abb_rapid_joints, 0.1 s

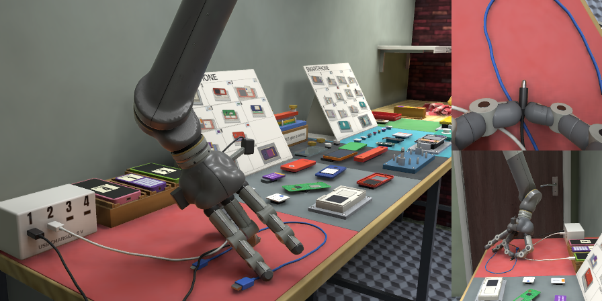R joints -2 64 18 97 151 -65 95, 495 41 831, -28 -42 -87, -90 44 7, 2, tips 0 -18 157, 30 124 157, 0 8 161, -30 122 160. Torso joints 894. Camera 52 652 1161, 61 -76 -22, -78 -62 1
MoveAbsJ [-2.3,64.4,18.2,97.4,151.4,-64.6,95.2], vmax, fine, tool0;
g_MoveTo 2.4;
Set_thumb [0.0,-17.7,157.4];
Set_index [30.3,124.0,157.4];
Set_middle [0.0,8.0,160.8];
Set_ring [-30.3,121.7,159.6];
Set_torso [894.4];

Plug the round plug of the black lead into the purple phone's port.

MoveAbsJ [-2.6,64.3,18.0,97.6,151.1,-64.4,95.5], vmax, fine, tool0;
g_MoveTo 0.0;
Set_thumb [0.0,-1.7,149.0];
Set_index [30.3,116.1,163.7];
Set_middle [0.0,-15.5,143.9];
Set_ring [-30.3,115.7,164.6];
